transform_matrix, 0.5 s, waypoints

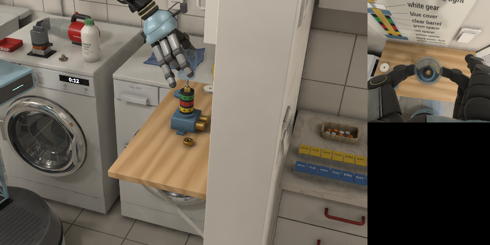R 835 231 1190, 62 17 -77, 27 -96 0, 50, tips 0 -39 163, 30 95 176, 0 34 161, -30 102 174. Base. Camera 1459 -909 1799, -41 74 -53, 87 50 2
matrix: 0.741 0.268 0.615 0.835 0.206 -0.963 0.173 0.231 0.639 -0.002 -0.769 1.190; gripper: 0.050; thumb: 0.000 -0.039 0.163; index: 0.030 0.095 0.176; middle: 0.000 0.034 0.161; ring: -0.030 0.102 0.174
base: 0.000 0.000 0.000

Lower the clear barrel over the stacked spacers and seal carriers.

matrix: 0.740 0.269 0.617 0.837 0.204 -0.963 0.175 0.231 0.641 -0.004 -0.767 1.119; gripper: 0.034; thumb: 0.000 -0.033 0.162; middle: 0.000 0.028 0.159; ring: -0.030 0.107 0.170
